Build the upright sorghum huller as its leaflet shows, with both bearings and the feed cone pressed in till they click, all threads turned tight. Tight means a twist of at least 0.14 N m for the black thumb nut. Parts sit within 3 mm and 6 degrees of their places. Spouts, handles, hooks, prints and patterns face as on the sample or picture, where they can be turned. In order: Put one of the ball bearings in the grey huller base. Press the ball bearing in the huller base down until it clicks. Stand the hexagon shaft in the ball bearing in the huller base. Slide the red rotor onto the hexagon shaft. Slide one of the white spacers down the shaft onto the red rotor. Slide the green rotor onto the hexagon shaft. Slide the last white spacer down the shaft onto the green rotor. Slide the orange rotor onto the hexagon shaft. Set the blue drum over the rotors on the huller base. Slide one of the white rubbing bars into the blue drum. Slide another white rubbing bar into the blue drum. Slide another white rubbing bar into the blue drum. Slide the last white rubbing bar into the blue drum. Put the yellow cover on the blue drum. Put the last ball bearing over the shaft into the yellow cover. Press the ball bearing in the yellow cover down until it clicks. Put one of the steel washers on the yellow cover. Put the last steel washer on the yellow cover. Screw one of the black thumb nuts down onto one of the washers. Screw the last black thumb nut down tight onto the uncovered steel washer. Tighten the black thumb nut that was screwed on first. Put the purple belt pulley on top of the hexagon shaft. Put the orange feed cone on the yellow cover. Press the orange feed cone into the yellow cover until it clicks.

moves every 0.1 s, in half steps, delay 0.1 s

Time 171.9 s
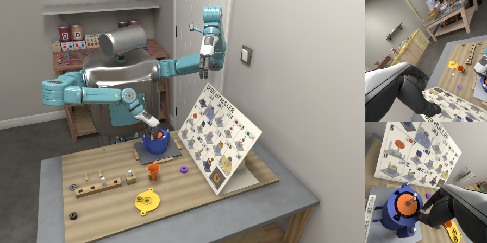C534 R467688500499600500593501463003t516534624i516558626m506545562e378623483 L524608505500600500514500599068t515495624i523412626m507412625e541618567

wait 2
Rt501505498i501495498
Rt499500500i500501500
Rt500499500
Rt500499500i500502500
Rt500498500
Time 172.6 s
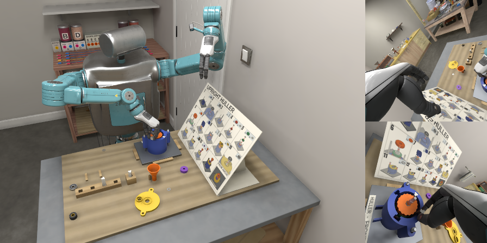C534 R467688500499600500593501463005t516533624i516559626m506545562e378624483 L524608505500600500514500599068t515495624i523412626m507412625e541618567

Rt500497500i499503500
Rt500493500i499508500m500499504
Rt500495500
Rt500497500i500505500m500499508
Rm500500505
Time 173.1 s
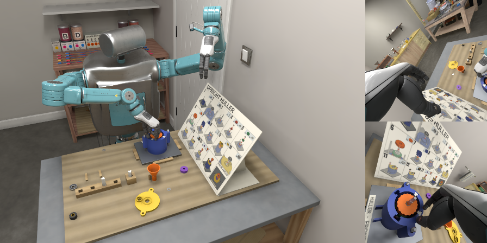C534 R467688500499600500593501462014t516527624i515566626m506544565e378624483 L524608505500600500514500599068t515495624i523412626m507412625e541618567

Rm500501504
Rm500500502
Rm500500502
Rm500500502
R500494500m500500502
R499482498
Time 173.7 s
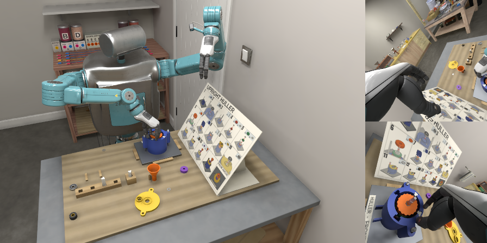C534 R467688500499600500593501463015t516526624i515568626m506544572e378624483 L524608505500600500514500599068t515495624i523412626m507412625e541618567

R491474488500502500500m500500502
R474476471500506500500m500500501
R456488451500514500500
R439504428500524500500
R429516416500532500500e429510498
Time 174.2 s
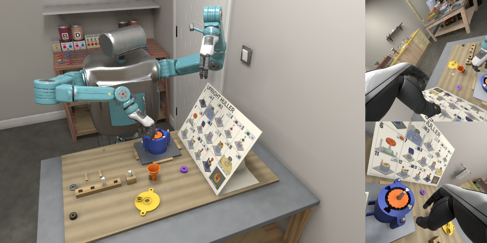C534 R461683492500600500590500456015t516526624i515568626m506544574e371622483 L524608505500600500514500599068t515495624i523412626m507412625e541618567

R426522413500534500500e426510501
R426524413500534500500e436516503
R425526415500536500500e437522504
R425526415500536500500e441520507
R426524413498536501500
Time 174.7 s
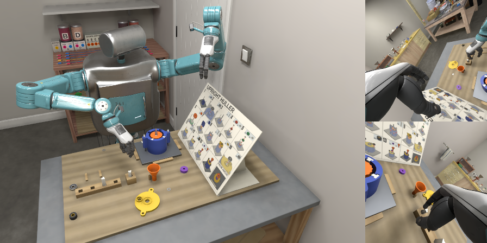C534 R441689470500600501572500430015t516526624i515568626m506544574e353626483 L524608505500600500514500599068t515495624i523412626m507412625e541618567

R427522417498532501500
R434524423500528500500
R446520434500520500500
R461514454498512500500
R477506474
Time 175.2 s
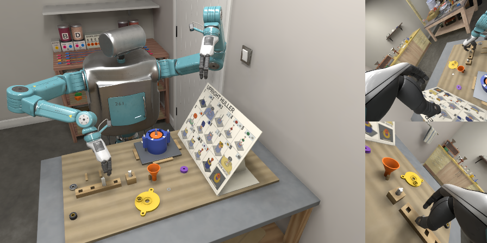C534 R424695451500600500553500415015t516526624i515568626m506544574e341632486 L524608505500600500514500599068t515495624i523412626m507412625e541618567

R489504487e495494503
R496502493e502494500
hold
hold
hold
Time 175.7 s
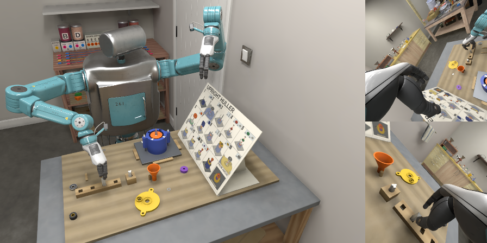C534 R422696448500600499552499415015t516526624i515568626m506544574e339632486 L524608505500600500514500599068t515495624i523412626m507412625e541618567

hold
hold
R498508500500490500500
R498516500500480500500
R498522500500480500500
R500524500500486500500
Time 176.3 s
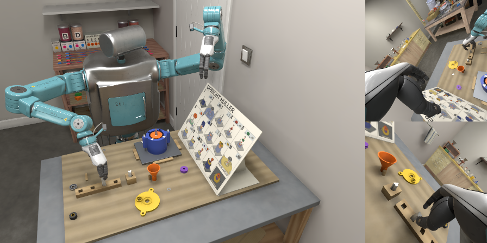C534 R422697448500600499558499418015t516526624i515568626m506544574e338633486 L524608505500600500514500599068t515495624i523412626m507412625e541618567

R500520500
R500512498
R500506498
R500502500
hold
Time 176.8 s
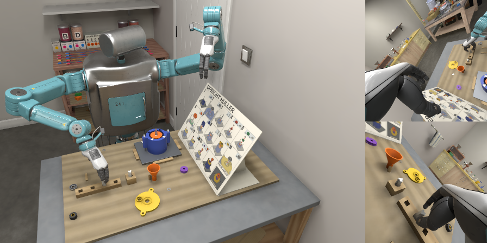C534 R421701448500600499563499422015t516526624i515568626m506544574e338635486 L524608505500600500514500599068t515495624i523412626m507412625e541618567

hold
Rt500503500i500496500
Rt499505500i500494500
Ri500494500
Rt499504500i500493500
Rt500504500i501494500
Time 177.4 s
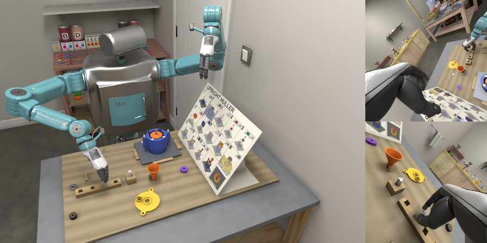C534 R421701448500600499563499422009t515530624i515563626m506544574e338635486 L524608505500600500514500599068t515495624i523412626m507412625e541618567

Rt500504500i501493500
Rt500505500i500498499
Rt501503499i501495498
Rt501506498i502491497m500500498
Rt501510497i502487496m500500497
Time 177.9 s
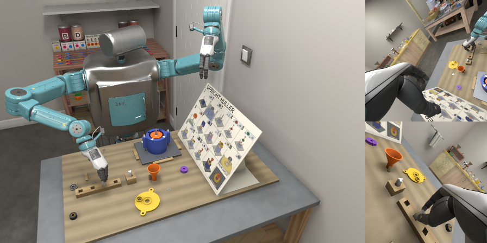C534 R421701448500600499563499422003t515533625i516559626m506544574e337635486 L524608505500600500514500599068t515495624i523412626m507412625e541618567

Rt501510497m500500497
Rm500500497
Rm500500497
Rm500500497
hold
Rm500500497
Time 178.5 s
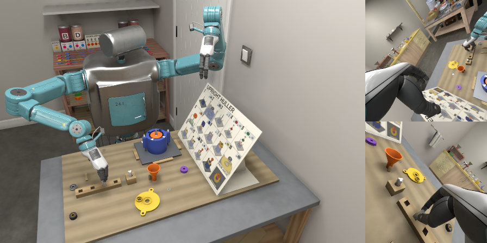C534 R421701448500600499563499422002t515533624i516557626m507544568e338635486 L524608505500600500514500599068t515495624i523412626m507412625e541618567

R500494500
R500482502
R500468500m500500497
R500460500
R503456505
R507450512502498500500e503472505
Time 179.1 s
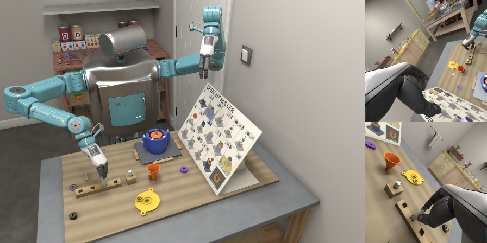C534 R421696448500600499563499422003t515533624i516557626m507544564e337633487 L524608505500600500514500599068t515495624i523412626m507412625e541618567

R522448530502496500500e512466503
R542448557500490500500
R558452577500486502500
R566458587500484502500
R567462590502482500500e550462495
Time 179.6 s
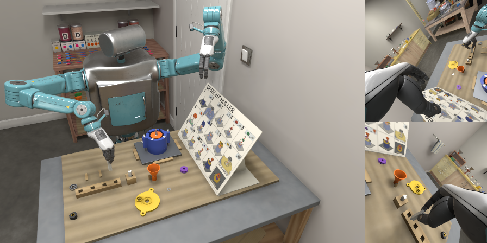C534 R429683458500600500567500426003t515533624i516557626m507544564e341625487 L524608505500600500514500599068t515495624i523412626m507412625e541618567

R567464592502480500500
R567462590502480500500
R567464590502482500500
R567464590502482500500
R567464592500480500500e571462511
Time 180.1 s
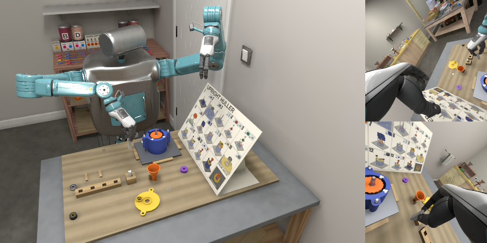C534 R447673482499600500579501438003t515533624i516557626m507544564e356616486 L524608505500600500514500599068t515495624i523412626m507412625e541618567

R567464592500480500500
R567466592502480500500
R569474590502482500500
R567488590500482500500e583480523
R559510580500484500500e577488524
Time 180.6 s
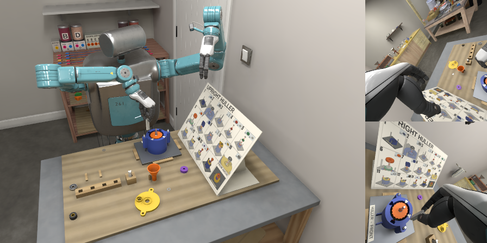C534 R465664506498600501588502453003t515533624i516557626m507544564e376608490 L524608505500600500514500599068t515495624i523412626m507412625e541618567

R547534562500488498500
R530550540502494499500
R512550517
R503538505
R500522500
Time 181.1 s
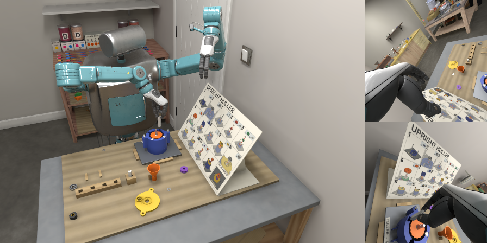C534 R476673520498600501592502461003t515533624i516557626m507544564e391609493 L524608505500600500514500599068t515495624i523412626m507412625e541618567

R500510500
hold
hold
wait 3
R499502498499496498500
R499504496499488496500
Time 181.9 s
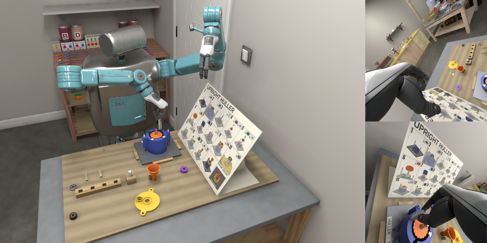C534 R476676520498600501592502461003t515533624i516557626m507544564e392611492 L524608505500600500514500599068t515495624i523412626m507412625e541618567

R499506496499486498500
R499506498
R500506500500498500500
R500506500
R500508500
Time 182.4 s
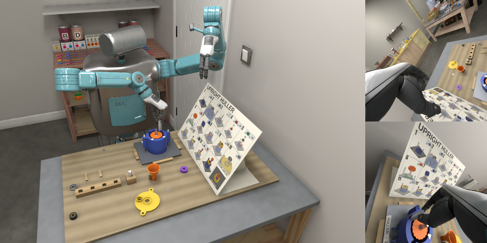C534 R476677519500600500595500468003t515533624i516557626m507544564e390613490 L524608505500600500514500599068t515495624i523412626m507412625e541618567

R500510500
R500510500
R500510500
R500512500
R500512500
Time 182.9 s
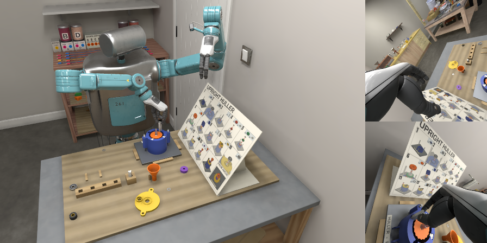C534 R476679519500600500595500468003t515533624i516557626m507544564e391614490 L524608505500600500514500599068t515495624i523412626m507412625e541618567

R500512500
R500512500
R500512500e502500500
R500512500
R500510500
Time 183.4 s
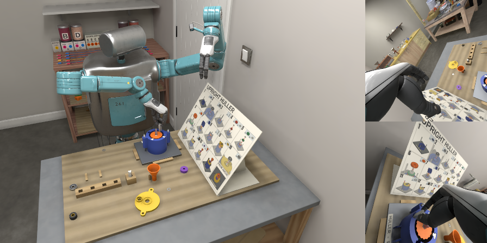C534 R475682519500600500595500468003t515533624i516557626m507544564e391616490 L524608505500600500514500599068t515495624i523412626m507412625e541618567

R500512500
R500512500
R500512500
R500512500
R500512500
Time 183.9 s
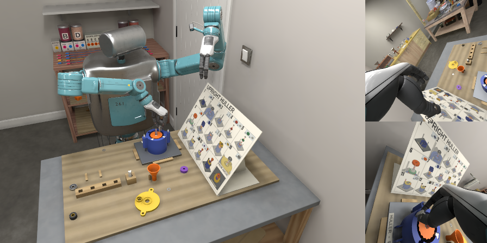C534 R476685519500600500595500468003t515533624i516557626m507544564e392617489 L524608505500600500514500599068t515495624i523412626m507412625e541618567

R500510500
R500508500
R500506500
hold
hold
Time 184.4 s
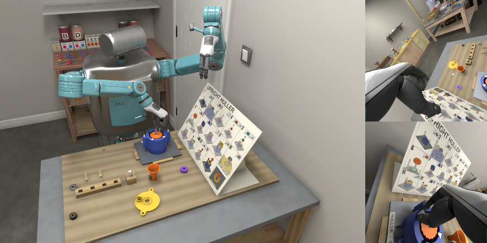C534 R476688519500600500595500468003t515533624i516557626m507544564e393618489 L524608505500600500514500599068t515495624i523412626m507412625e541618567

hold
Rt500505498i501495498
Rt500499500i500499500
Ri500501500
Rt500499500i500502500
Rt500499500i499502500
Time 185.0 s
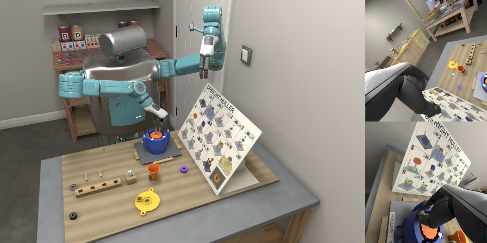C534 R476688519500600500595500468005t515531625i516558626m507544564e393619489 L524608505500600500514500599068t515495624i523412626m507412625e541618567

Rt500498500i499503500
Rt500493500i499509500m500500502
Rt500495500m500497504
Rt501498500i500506500m500499507
Rm500501505
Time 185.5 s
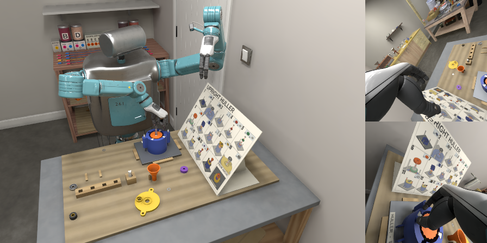C534 R476688519500600500595500468014t515526625i515566626m507543566e393619489 L524608505500600500514500599068t515495624i523412626m507412625e541618567

Rt500501500m500500504
Rm500500502
Rm499500502
Rm499500502
Rm500500502
Rm500501502
R498494500
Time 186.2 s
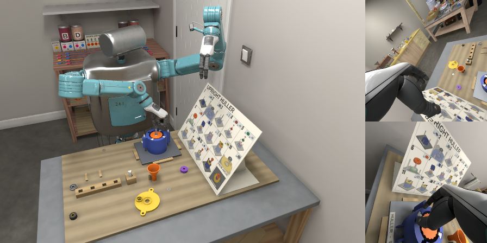C534 R476688519500600500595500468014t515526625i515568626m506543573e393619489 L524608505500600500514500599068t515495624i523412626m507412625e541618567

R498482500
R496466493500504500500
R492450480500512500500
R483452459500524500500e469470503
R470470434500540500500e463472502
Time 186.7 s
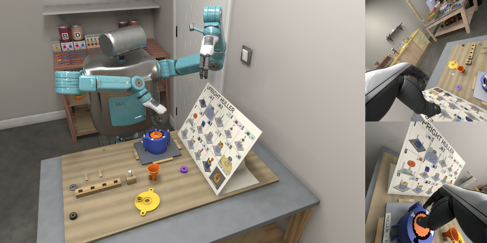C534 R474680516500600500593500462014t515526625i515568626m506544574e390615489 L524608505500600500514500599068t515495624i523412626m507412625e541618567

R461494419500550500500
R459512412500556500500
R459524410500558500500
R461530411498558500500
R461534413498558501500e491508494
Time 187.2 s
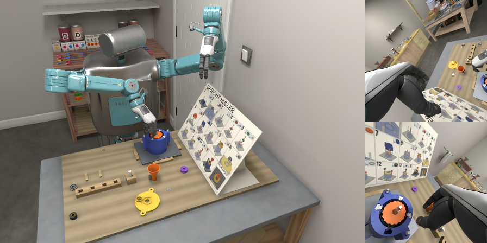C534 R464681495500600501565500424014t515526625i515568626m506544574e382613488 L524608505500600500514500599068t515495624i523412626m507412625e541618567

R461534413500558502500e499510496
R461534413500558502500
R461536413498558500500
R462534415498554500500
R463532420500548502500
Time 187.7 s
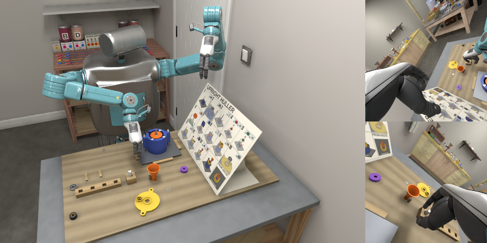C534 R454690472500600500518500402014t515526625i515568626m506544574e380617486 L524608505500600500514500599068t515495624i523412626m507412625e541618567

R468528433500534502500
R478520452498518500500e495512495
R486512470e494502499
R493504484
R497502493500500500500
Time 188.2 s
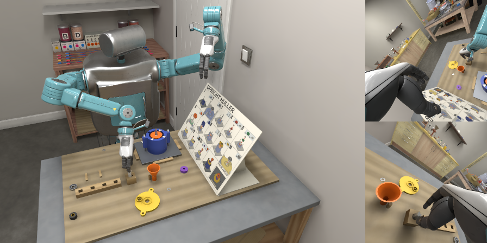C534 R447695458500600500497500400014t515527625i515568626m506544574e379622484 L524608505500600500514500599068t515495624i523412626m507412625e541618567

hold
hold
hold
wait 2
R500508500
R500516500
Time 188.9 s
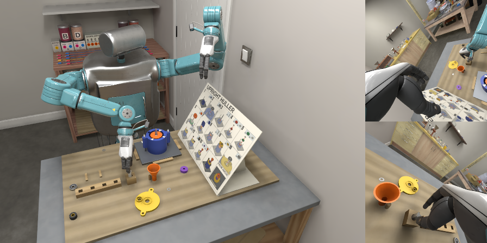C534 R447696458500600500497500400014t515526625i515568626m506544574e379622484 L524608505500600500514500599068t515495624i523412626m507412625e541618567

R500524500
R502524500500502500500
R502518500
R500510500
R500506500
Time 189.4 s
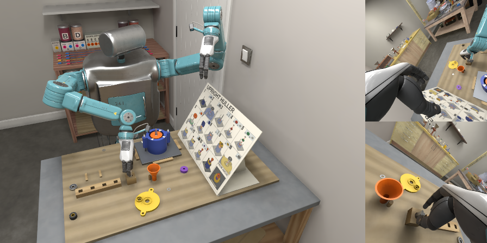C534 R447701458500600500496500400014t515526625i515568626m506544574e380625483 L524608505500600500514500599068t515495624i523412626m507412625e541618567

hold
hold
hold
Rt500505500i500493500
hold
Rt500505500i500492500
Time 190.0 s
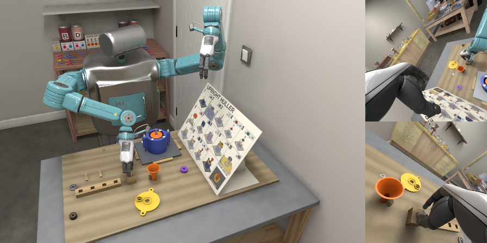C534 R447701458500600500496500400011t515529625i515565626m506544574e380625483 L524608505500600500514500599068t515495624i523412626m507412625e541618567

Rt500505500i501492500
Rt500505500i501493500
Rt500502500
Rt500504499i501493498
Rt501508497i502490496m500500497
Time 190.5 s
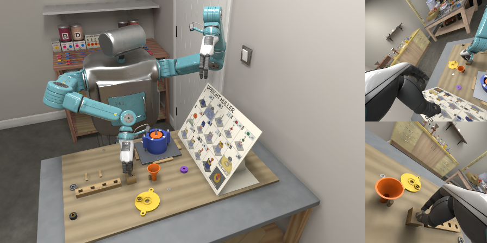C534 R447701458500600500496500400004t515532625i516558627m506544574e380625483 L524608505500600500514500599068t515495624i523412626m507412625e541618567

Rt501512496i502488495
Rm500500497
Rm500500497
Rt501510497m500500497
Rm500500497
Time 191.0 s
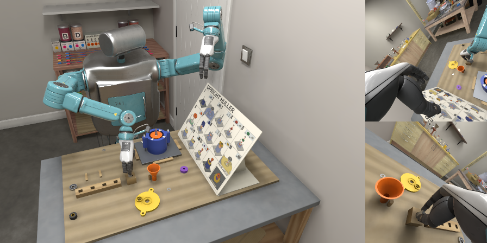C534 R447701458500600500496500400002t515533624i516557626m506544570e380625483 L524608505500600500514500599068t515495624i523412626m507412625e541618567

hold
Rm500500497
R500498500
R500488500t502511496m500500497
R500476502
R500466502t502511497m500500497
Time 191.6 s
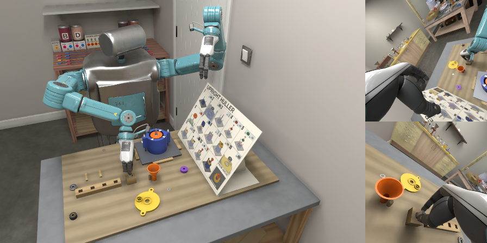C534 R447701458500600500496500400003t515533624i516557626m506544566e380625483 L524608505500600500514500599068t515495624i523412626m507412625e541618567

R500460500
R501454504500496500500
R503452513500490500500e489468510 Le500502500
R506456526500472500500
R510462537502454500500
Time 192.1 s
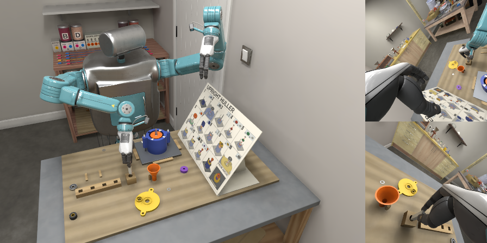C534 R448690459500600500500500400003t515533624i516556626m506544563e378619485 L524608505500600500514500599068t515495624i523412626m507412625e541618567

R509470539502444500500
R509476539500440500500
R510480537500440500500e459496501
R510482537502440500500e465496502
R507484539502440500500e465498502
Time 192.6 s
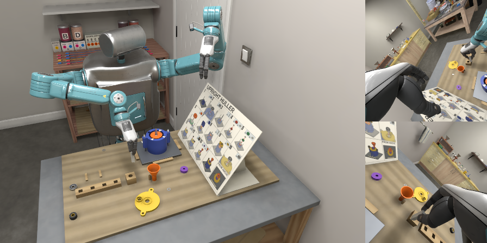C534 R450682469500600500546500411003t515533624i516556626m506544563e367616485 L524608505500600500514500599068t515495624i523412626m507412625e541618567

R507484539502440500500
R510482537500442500500
R509484539500440500500
R509484539502440500500
R510484537502440500500
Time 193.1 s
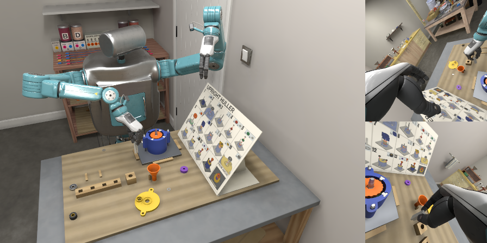C534 R453678479499600500585500448003t515533624i516556626m506544563e360617485 L524608505500600500514500599068t515495624i523412626m507412625e541618567

R510484537500440500500e497514495
R509484539500440500500e501516494
R509484539500440500500e508520492
R509486539500440500500e517526490
R509486539500440500500e525528489
